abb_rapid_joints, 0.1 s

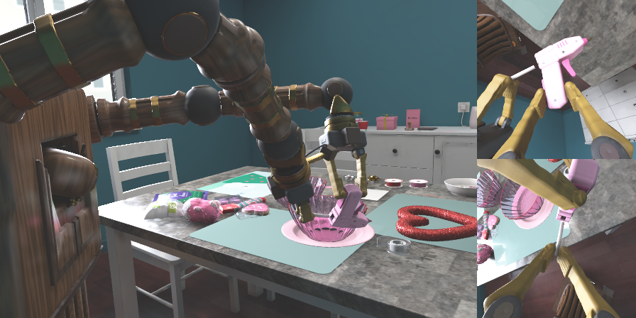R joints 116 1 47 84 121 17 65, 550 103 922, 32 53 -79, 11 -85 -52, 5. L joints 96 11 84 34 117 83 123, 645 103 959, -1 -38 -92, 98 18 -8, 30. Torso joints 354. Camera 368 -593 1152, 8 98 -16, 99 -9 -5
T_ROB_R: MoveAbsJ [116.2,0.6,46.8,83.9,120.5,17.3,65.4], vmax, fine, tool0;
T_ROB_R: g_MoveTo 5.2;
T_ROB_L: MoveAbsJ [95.5,11.1,84.3,34.3,117.4,82.6,122.8], vmax, fine, tool0;
T_ROB_L: g_MoveTo 30.3;
Set_torso [353.5];

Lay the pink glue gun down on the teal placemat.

T_ROB_R: MoveAbsJ [115.8,-0.1,46.5,82.9,120.3,17.1,65.5], vmax, fine, tool0;
T_ROB_R: g_MoveTo 0.0;
T_ROB_L: MoveAbsJ [95.6,11.2,84.3,34.4,117.4,82.6,122.9], vmax, fine, tool0;
T_ROB_L: g_MoveTo 0.1;
